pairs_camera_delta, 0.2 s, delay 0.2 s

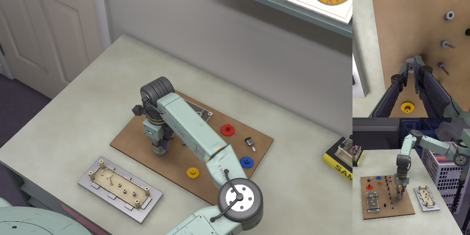R -50 86 1326, -1 61 80, 55 -66 51, 10. Base. Camera 1148, 1 -61 -80

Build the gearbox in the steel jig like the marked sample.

position x=-15 y=-27 z=-56 grip=-10 | base forward=+0 left=+0 turn_left=+0.0
